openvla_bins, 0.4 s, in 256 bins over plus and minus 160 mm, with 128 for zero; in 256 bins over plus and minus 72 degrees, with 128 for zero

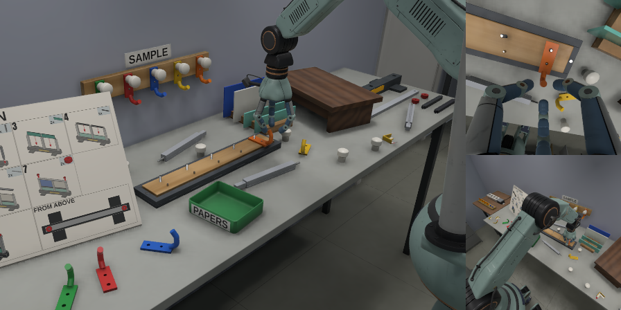R 113 -82 1383, -3 89 46, 85 -22 48, 37, tips 0 -27 146, 23 14 147, -23 13 146. Base. Camera 662, 4 -88 -47

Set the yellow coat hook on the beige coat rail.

161 122 125 127 168 149 68 128 128 128 128 128 128 128 128 128 128 128 128
